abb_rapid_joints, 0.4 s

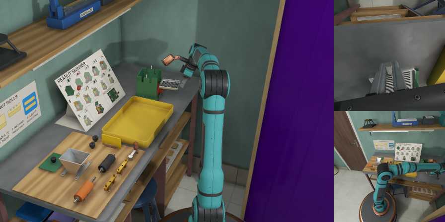R joints -5 11 94 20 71 -81, 772 141 86, 5 34 -94, -99 16 1, 13. Base. Camera -1182 163 1146, 84 3 -54, 5 -100 2
MoveAbsJ [-5.4,11.0,93.7,20.4,71.4,-81.2], vmax, fine, tool0;
g_MoveTo 13.0;
Set_base [0.0,0.0,0.0];

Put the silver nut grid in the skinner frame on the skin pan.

MoveAbsJ [-5.4,11.0,94.3,20.7,70.6,-82.1], vmax, fine, tool0;
g_MoveTo 0.0;
Set_base [0.1,-0.1,0.0];
